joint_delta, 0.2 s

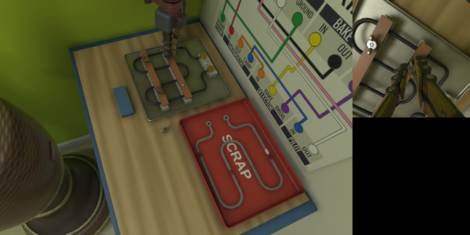R joints -19 28 30 76 0 45 69, 647 209 70, 1 0 -100, 77 64 0, 13. Torso joints 261. Camera 473 -305 651, 19 41 -89, 95 -30 7

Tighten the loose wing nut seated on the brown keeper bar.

R501501499499502501689495
